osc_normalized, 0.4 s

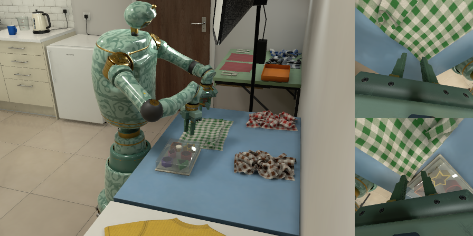R 395 -172 861, -10 -5 -99, 79 -62 -5, 33. L 416 130 860, -8 6 -100, -86 -51 4, 33. Base. Camera 737 -1626 1638, -24 87 -43, 97 25 -2

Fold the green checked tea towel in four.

[-0.146, -0.009, -0.045, 0.057, -0.056, 0.398, 0.39, -0.143, 0.012, -0.044, -0.054, -0.049, -0.385, 0.39, 0.000, 0.000, 0.000]
